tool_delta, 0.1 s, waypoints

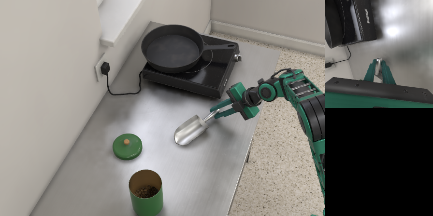R 157 1346 1072, -62 74 25, 54 64 -55, 21. Camera 1377, -3 77 63, 100 4 0

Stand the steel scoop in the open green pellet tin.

R471454449502497483490
